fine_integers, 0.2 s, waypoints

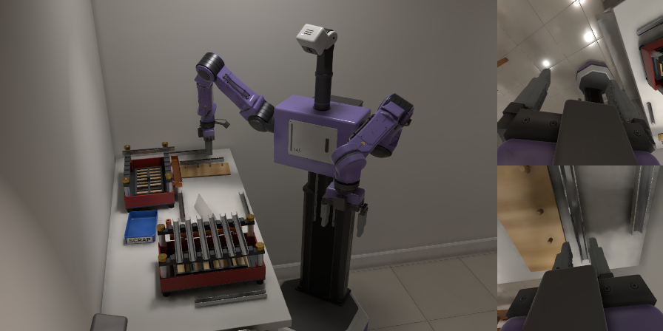R 6 -568 941, 0 0 -100, -76 -65 0, 31. L 601 301 1162, 0 0 -100, 0 -100 0, 94. Base. Camera 1759 678 1975, -76 -45 -46, -50 86 -1
554,-56789,94051,-28550,13058,-37,3062,60112,30095,116175,-31413,-1,6,9400,0,0,0

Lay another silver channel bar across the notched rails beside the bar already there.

592,-56888,92792,-28522,13122,-37,3062,60123,30124,116164,-31411,-1,11,9400,-7,-1,-1
